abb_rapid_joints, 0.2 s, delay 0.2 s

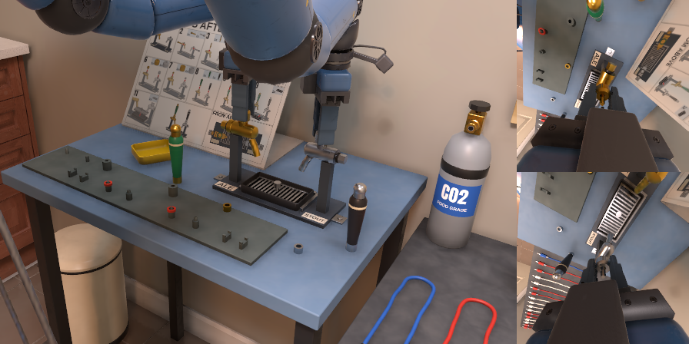R joints -13 39 56 0 -95 -117, 642 -90 1002, 0 0 -100, 77 64 0, 26. L joints -14 39 55 0 -95 117, 642 80 1003, 0 0 -100, 97 23 0, 26. Torso joints 831. Base. Camera -143 -435 1360, 76 46 -46, 54 -84 4
T_ROB_R: MoveAbsJ [-12.7,38.8,56.0,-0.1,-94.8,-116.9], vmax, fine, tool0;
T_ROB_R: g_MoveTo 25.8;
T_ROB_L: MoveAbsJ [-13.5,39.4,55.0,0.0,-94.6,117.0], vmax, fine, tool0;
T_ROB_L: g_MoveTo 25.6;
Set_torso [831.2];
Set_base [0.0,0.0,0.0];

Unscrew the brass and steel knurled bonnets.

T_ROB_R: MoveAbsJ [-12.7,38.8,56.0,-0.1,-94.8,-164.8], vmax, fine, tool0;
T_ROB_R: g_MoveTo 41.2;
T_ROB_L: MoveAbsJ [-13.5,39.5,54.8,0.1,-94.5,164.4], vmax, fine, tool0;
T_ROB_L: g_MoveTo 35.6;
Set_base [0.0,0.1,0.0];
